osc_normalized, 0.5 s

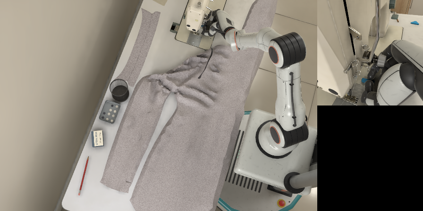R 513 -467 2, 57 3 -82, 5 -100 1, 0, tips 25 52 154, 27 78 157, 9 62 97, -14 57 87, -30 57 78. Camera 434 474 1716, 9 -27 -96, -95 -32 0

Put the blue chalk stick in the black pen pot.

[-0.054, 0.007, 0.083, -0.001, -0.011, -0.014, 1.00, 0.000, 0.000, 0.000, -0.003, 0.005, 0.007, 0.001, 0.007, -0.035, -0.005, 0.011, -0.031, -0.009, 0.011, -0.032]
